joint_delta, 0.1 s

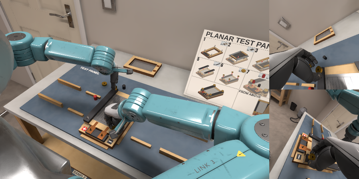R joints 109 45 -111 130 70 -41 28, 389 -68 68, 0 -1 -100, 40 92 -1, 17, tips 14 31 124, 23 64 125, 6 62 125. L joints 98 13 -93 88 53 -97 104, 573 56 85, 0 0 -100, -87 -50 0, 31, tips 15 -24 124, 24 -70 125, 7 -70 125. Torso joints 268. Base. Camera 64 -313 614, 66 35 -67, 47 -88 0

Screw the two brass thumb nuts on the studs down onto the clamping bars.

R463480542565319343838485t503511497i499494498m500495498 L501434502402538413628501t500500500i500500500m500501500 T499
